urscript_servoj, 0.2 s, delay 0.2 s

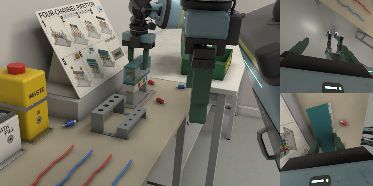R joints 112 80 -79 99 -90 98 -56, 445 -505 133, 0 -1 -100, -97 26 0, 43. L joints 7 129 60 129 -40 90 -114, 291 222 325, 0 0 -100, 0 -100 0, 110. Torso joints 415. Base. Camera 330 660 502, 8 -92 -38, -99 -10 4
servoj([1.9598, 1.3935, -1.3749, 1.7269, -1.5663, 1.7135, -0.9787]) # right
rq_move(156) # right
servoj([0.1285, 2.2498, 1.0480, 2.2517, -0.6976, 1.5692, -1.9902]) # left
rq_move(0) # left
set_torso([0.415])
set_base([0.000, 0.000, 0.0000])

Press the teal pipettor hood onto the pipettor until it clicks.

servoj([1.9213, 1.3951, -1.3915, 1.7254, -1.5786, 1.6629, -0.9831]) # right
rq_move(179) # right
servoj([0.1237, 2.2595, 1.0487, 2.2438, -0.6975, 1.5671, -1.9917]) # left
set_base([0.000, 0.000, 0.0001])
